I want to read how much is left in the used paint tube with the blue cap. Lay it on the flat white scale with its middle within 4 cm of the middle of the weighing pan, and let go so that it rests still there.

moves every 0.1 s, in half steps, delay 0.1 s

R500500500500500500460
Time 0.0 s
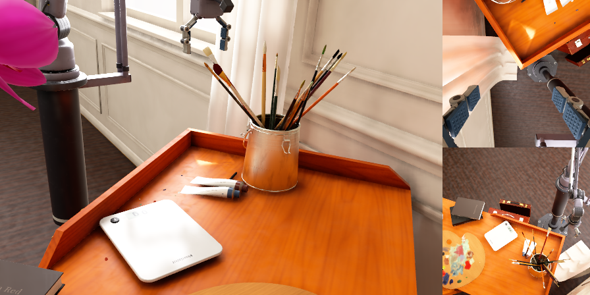C524 R496559539499600499418499443106

R490506493498498499460
R472512481497494496460
R456522463497490494460
R446530449494484490478
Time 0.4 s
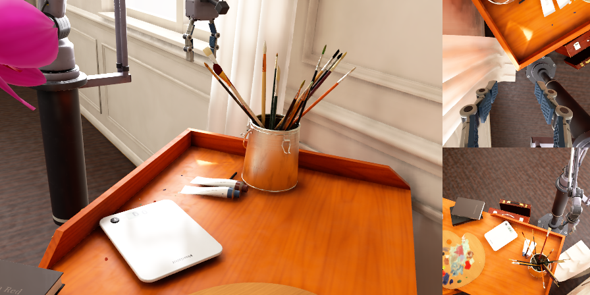C524 R491562535502600498421500439050

R444534439491478486500
R449538430490474485500
R459542424488472485500
R468542422486472484500
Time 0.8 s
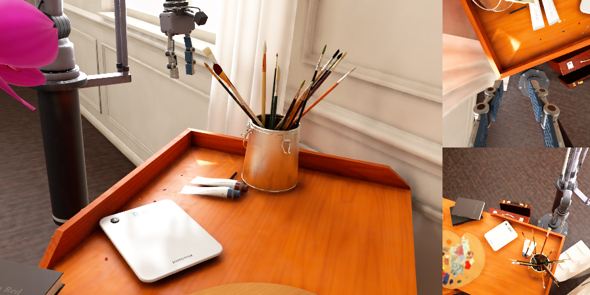C524 R480571520514599493434504425042

R480540422486472484500
R492542421488472485500
R502544420488472485500
R511546418486472484500
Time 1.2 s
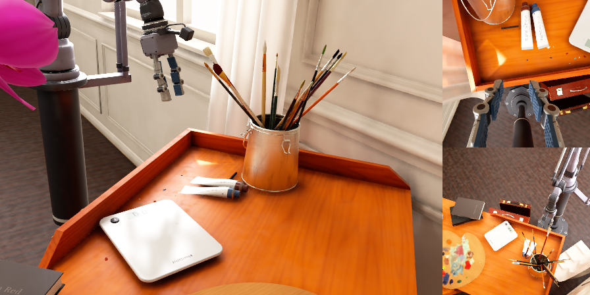C524 R478581502529595489452504412042

R520550418488472485500
R526552421490474485500
R533554425490480488500
R539558430493486492500
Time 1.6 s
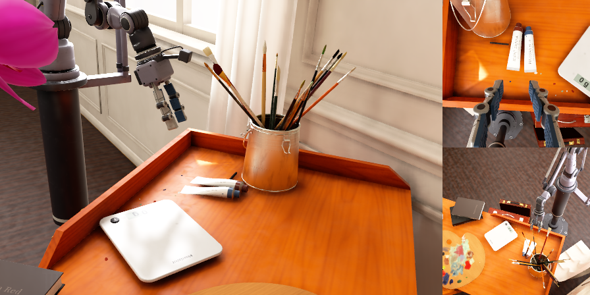C524 R484592485542590488470501404042

R543562439496490495500
R544564451
R538560466
R529552479
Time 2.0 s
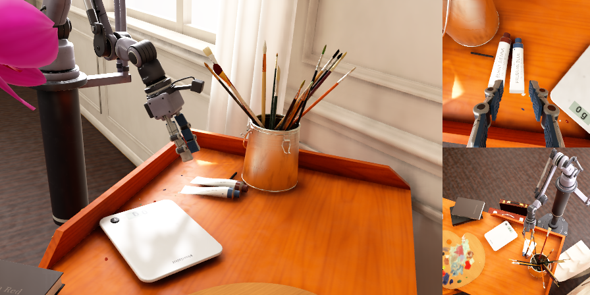C524 R493606474544589489475500403042

R519532490
R508512497
hold
R500500500
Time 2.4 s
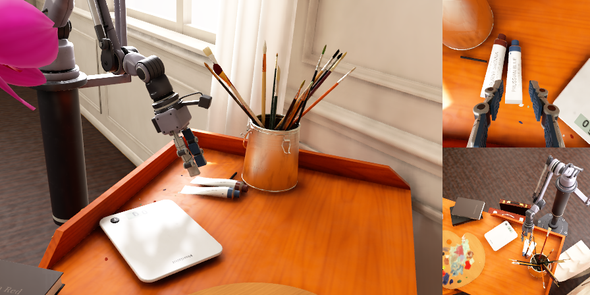C524 R496610472544589489475500403042

hold
R504510497
R509528496
R514540494500502500500
R519544494
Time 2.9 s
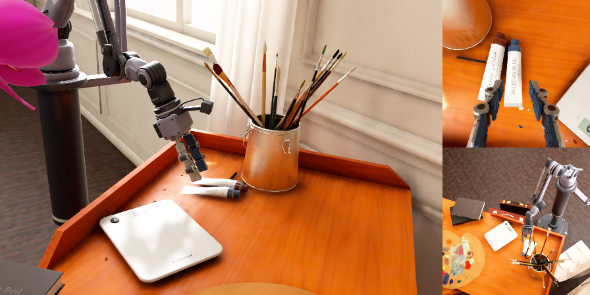C524 R497616471544589488474500403042

R519540494
R514532494
R508520497
hold
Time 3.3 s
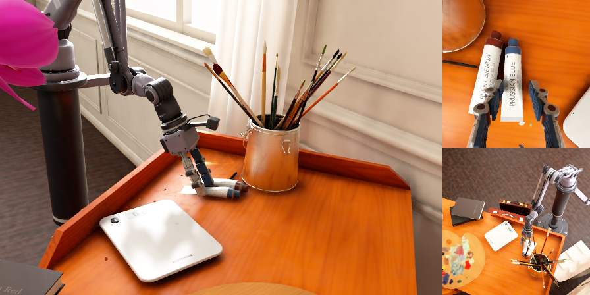C524 R501623470544589488474500403042

hold
hold
hold
R500500500500500500485
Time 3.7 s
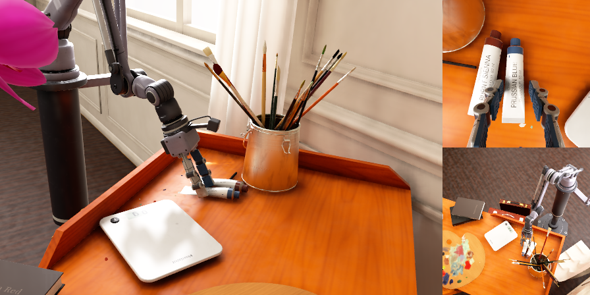C524 R501623470544589488474500404042

hold
hold
hold
R499494497
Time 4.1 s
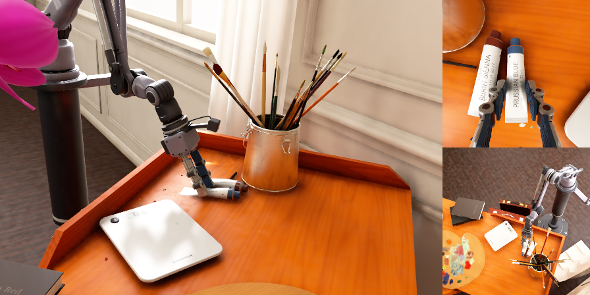C524 R501623470544589488474500404032

R498474495
R494452486
R484440467500502500500
R480446456498504499500
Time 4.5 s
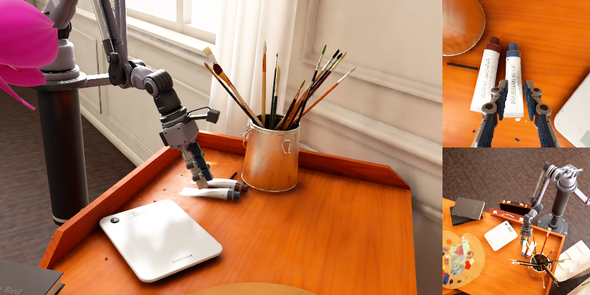C524 R499614466544589488473500404027

R488470471498504499500
hold
hold
R501506516500496500515
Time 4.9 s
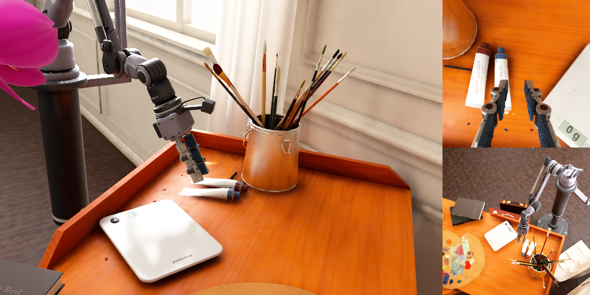C524 R497610463544589487472500404027

R501514532500494500500
R510530532500492500500
R517544523500492500500
R519546510502494501500
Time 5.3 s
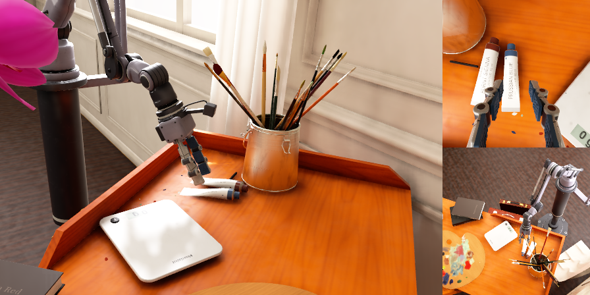C524 R499616469544589489477500403042

R520540501
R517534498
R513524498
R505512498
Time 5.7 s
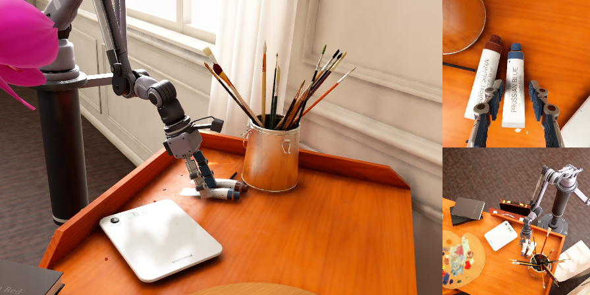C524 R503624469544589490478500402042

hold
hold
R500500500
R500500500500500500481
hold
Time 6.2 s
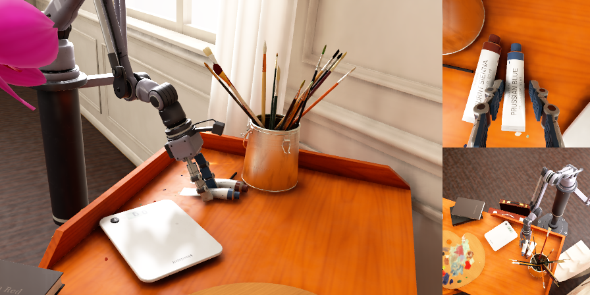C524 R503624469544589490478500402041

hold
hold
R500496500
R498478495
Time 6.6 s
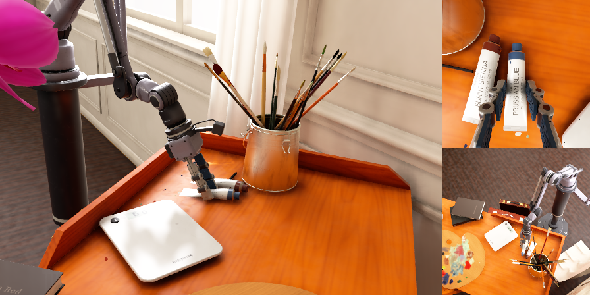C524 R503624469544589490478500402032

R495458488
R485442472500504500500
R478438452498506499500
R469446434498510499500
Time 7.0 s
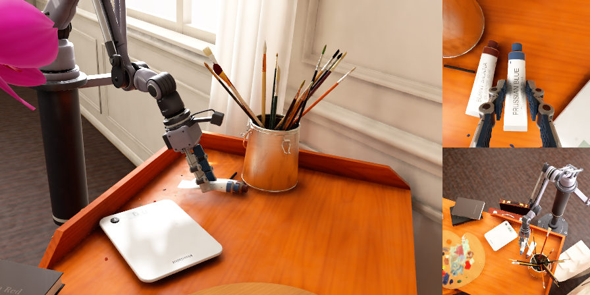C524 R501614464543589490476500403032

R463458420501516498500
R460470413500520500500
R459482411498520499500
R457496410498520499500
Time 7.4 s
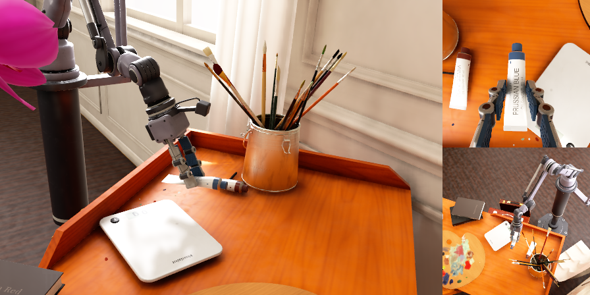C524 R493606447542589485465501406032

R457506410500520500500
R461516419500516500500
R466526430498512499500
R476534451497508501500
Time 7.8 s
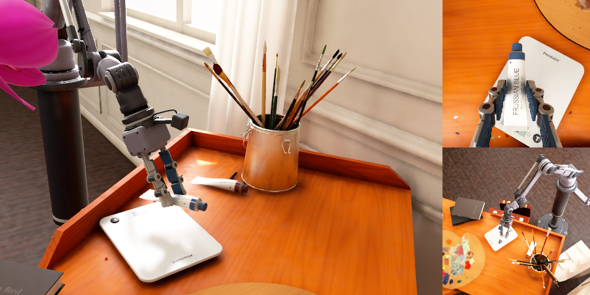C524 R484608427540589479453501412032

R485534472
R494522490
hold
hold
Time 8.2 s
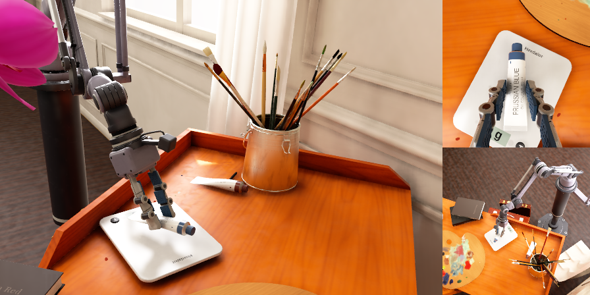C524 R481614422539589477451500413032

hold
R500498500
R500502500
R500514500
R500526500
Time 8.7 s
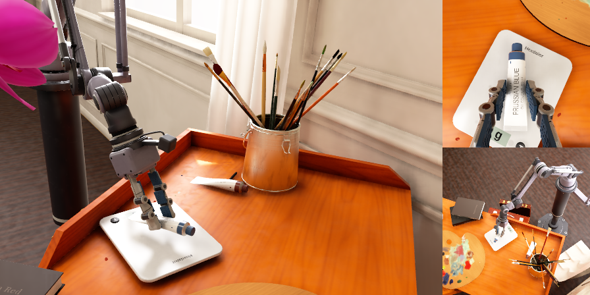C524 R481614422539589477451500413032

R500526500
R500520500
R500512500
R500504500
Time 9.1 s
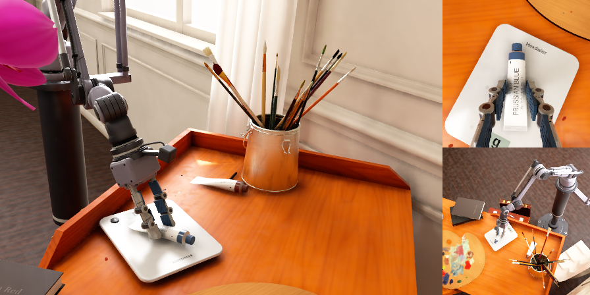C524 R481619422539589477451500413032

hold
hold
R500500500500500500528
hold
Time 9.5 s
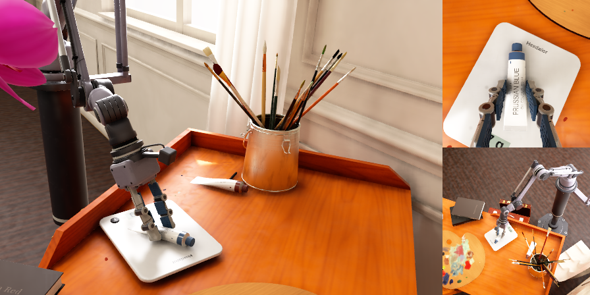C524 R481619422539589477451500413032

hold
hold
hold
hold
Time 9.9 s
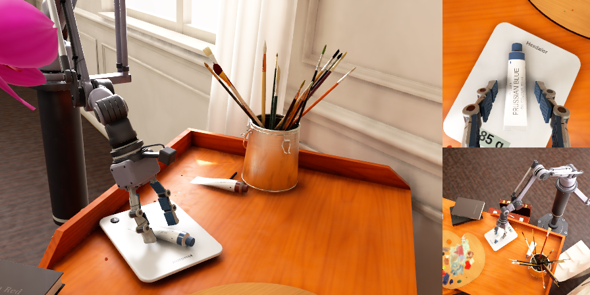C524 R481619422539589477451500413060

R496490503
R490474506
R481458510
R475442514
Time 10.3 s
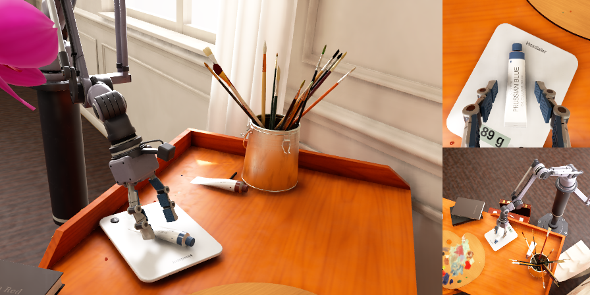C524 R480616423539589477451500413060

R468432517
R467426519
R468428517
R473438513
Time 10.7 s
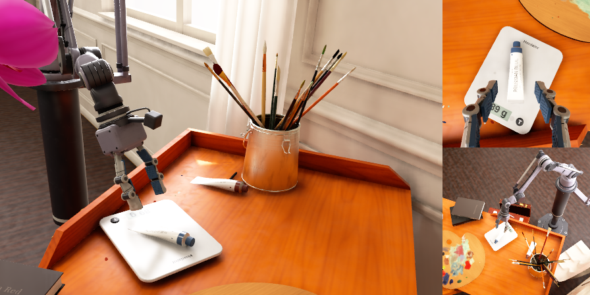C524 R473600427539589478451500413060

R481458510
R493482505
hold
hold
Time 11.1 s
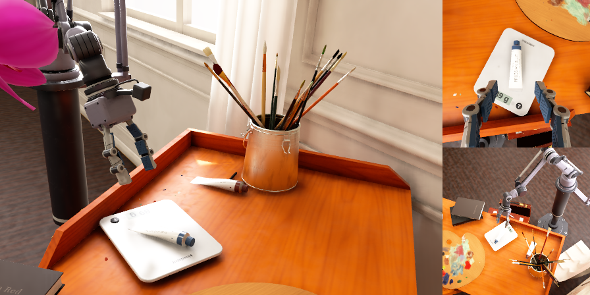C524 R469593429539589478451500413060

hold
hold
hold
hold
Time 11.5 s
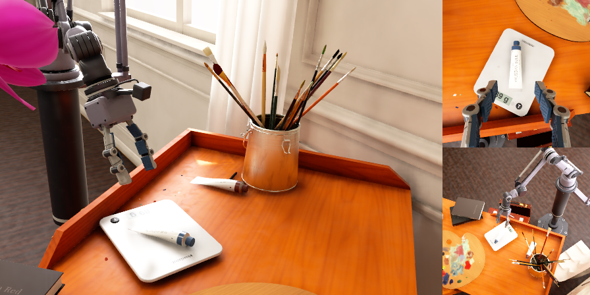C524 R469593429539589477451500413060

hold
hold
hold
hold
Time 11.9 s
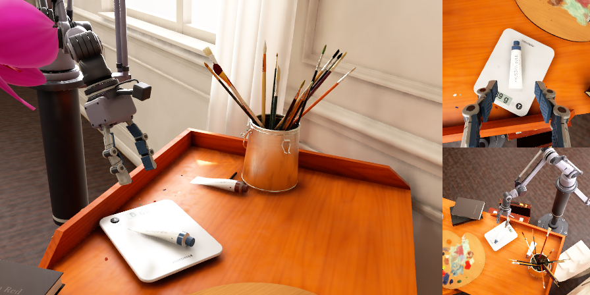C524 R469593429539589477451500413060

done
